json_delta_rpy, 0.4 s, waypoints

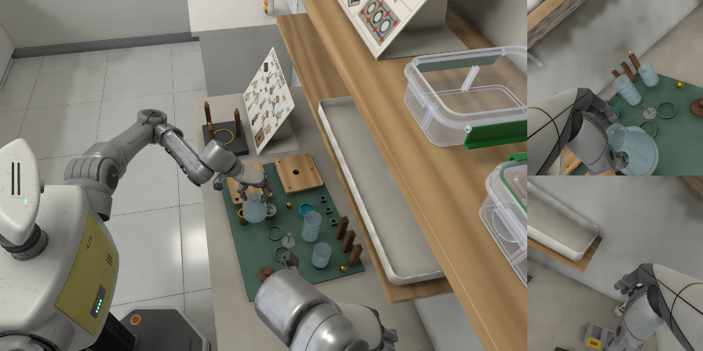R 657 -170 529, 0 0 -100, 100 0 0, 104, tips 9 -10 133, 25 112 135, 7 113 135, -11 113 131. L 489 361 196, 0 0 -100, -100 -3 0, 41, tips 14 -22 134, 25 -79 135, 7 -80 135, -11 -46 60. Base. Camera 510 -342 1200, 1 62 -78, 100 -1 0

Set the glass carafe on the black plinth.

{"right": {"position": {"x": 0.1, "y": -0.2, "z": -0.2}}, "left": {"position": {"x": -38.4, "y": 139.8, "z": 40.8}, "rotation": {"roll": 0.0, "pitch": 0.3, "yaw": 16.1}, "grip": 0.25, "thumb": {"thumb_x": 1.0, "thumb_y": -17.4, "thumb_z": -3.5}, "index": {"index_x": -1.0, "index_y": 8.8, "index_z": -1.7}, "middle": {"middle_x": -1.0, "middle_y": 9.7, "middle_z": -2.8}, "ring": {"ring_x": 0.0, "ring_y": 0.8, "ring_z": 0.6}}, "base": {"forward": -0.1, "left": 0.2, "turn_left": 0.0}}
